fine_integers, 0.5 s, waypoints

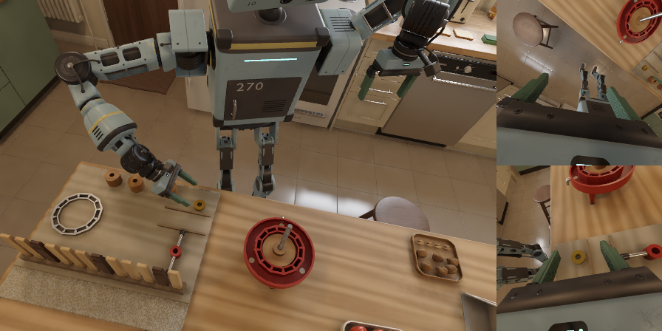R 356 -292 116, 28 71 -64, 93 -36 1, 76. L 351 251 495, 0 0 -100, 0 -100 0, 110. Base. Camera 909 -281 986, -58 19 -79, 20 98 9
35607,-29156,11616,-20468,-14160,-9600,7555,35148,25055,49504,31404,19,-4,11000,0,0,0

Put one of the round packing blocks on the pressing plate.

27586,-36721,8721,-21205,-13429,-9828,7555,35176,25074,49484,31415,19,-5,11000,-15,-11,-1
